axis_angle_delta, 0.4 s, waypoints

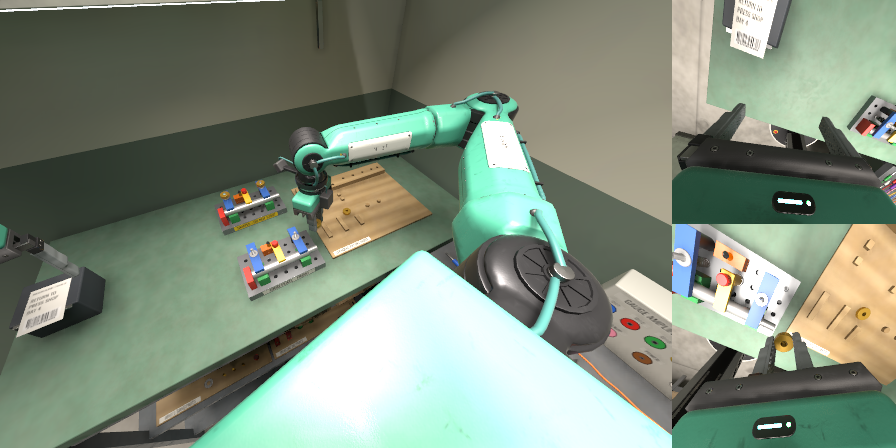R 454 -265 998, 0 -1 -100, 46 -89 1, 25. L 567 238 1093, 0 0 -100, 0 -100 0, 110. Base. Head -40 48. Camera 115 -51 1440, 51 -43 -75, -64 -77 0

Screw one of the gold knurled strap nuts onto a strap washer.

right position: 4.8 13.3 0.2; rotation: 0.00 0.00 1.00 23.1; gripper: 0.0
left position: 0.0 0.1 0.0; rotation: -0.97 -0.26 -0.03 0.1
base: 0.0 0.0 0.0
